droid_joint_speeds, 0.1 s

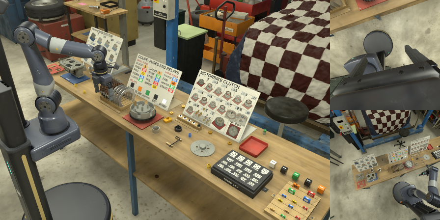R joints 47 1 101 0 78 -47, 263 -216 289, 0 0 -100, 0 -100 0, 110. Torso joints 551. Base. Camera -535 -1404 1099, 61 57 -55, 69 -73 0

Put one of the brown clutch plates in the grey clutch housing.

[0.01, 0.01, -0.01, 0.00, 0.00, -0.01, 0.00, 0.000, -0.002, 0.084, -0.07]
